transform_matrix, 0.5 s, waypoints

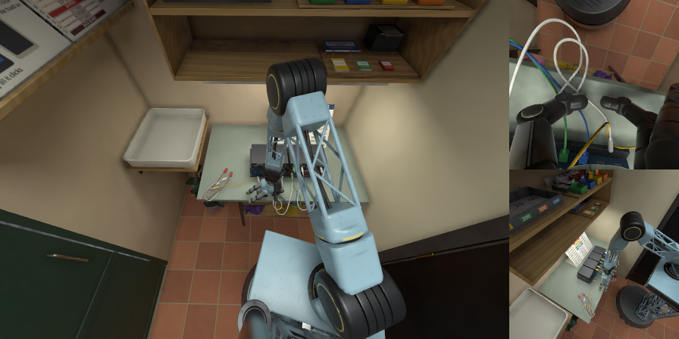R 480 270 14, 0 0 -100, -43 90 0, 19, tips 0 -22 158, 30 125 157, 0 20 160, -30 124 157. Base. Camera 7 224 1000, 53 16 -83, 28 -96 0
matrix: -0.902 -0.431 -0.001 0.480 -0.431 0.902 0.001 0.270 0.000 0.002 -1.000 0.014; gripper: 0.019; thumb: 0.000 -0.022 0.158; index: 0.030 0.125 0.157; middle: 0.000 0.020 0.160; ring: -0.030 0.124 0.157
base: 0.000 0.000 0.000

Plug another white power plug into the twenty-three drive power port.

matrix: -0.772 -0.635 0.001 0.497 -0.635 0.772 0.005 0.280 -0.004 0.003 -1.000 0.014; index: 0.030 0.124 0.157; ring: -0.030 0.124 0.158
